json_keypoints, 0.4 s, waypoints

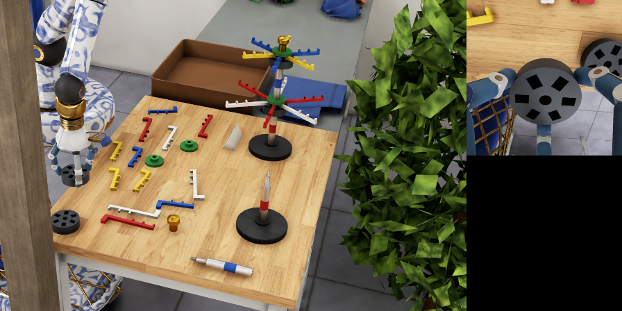R 256 -245 101, 0 0 -100, -41 -91 0, 69, tips 0 -41 147, 38 22 147, -38 21 148. Base. Camera 977 -1546 1132, -18 82 -55, 96 27 7
{"arm": {"points": [256.9, -244.6, 220.6, 274.9, -204.0, 100.5, 237.9, -285.1, 100.6], "thumb": [0.0, -41.3, 146.9], "index": [37.5, 21.7, 147.3], "middle": [-37.5, 21.1, 147.8]}, "base": [0.0, 0.0, 0.000]}

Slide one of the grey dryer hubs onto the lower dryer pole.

{"arm": {"points": [257.7, -245.0, 223.6, 271.9, -210.8, 103.5, 240.9, -278.7, 103.7], "thumb": [0.0, -35.6, 146.0], "index": [31.0, 17.9, 146.6], "middle": [-30.0, 17.3, 146.8]}, "base": [0.1, 0.0, 0.000]}
